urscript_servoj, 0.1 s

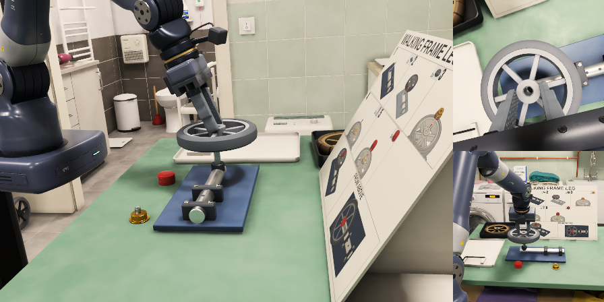R joints 13 33 87 13 42 -31, 577 -87 974, 35 7 -93, 17 -99 -1, 33. Torso joints 497. Base. Camera 869 -825 1170, -33 89 -30, 94 32 -7
servoj([0.2316, 0.5704, 1.5176, 0.2285, 0.7261, -0.5442])
rq_move(178)
set_torso([0.497])
set_base([0.000, 0.000, 0.0000])

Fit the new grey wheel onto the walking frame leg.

servoj([0.2368, 0.5703, 1.5160, 0.2274, 0.7271, -0.5474])
rq_move(252)
set_base([0.000, 0.000, -0.0002])
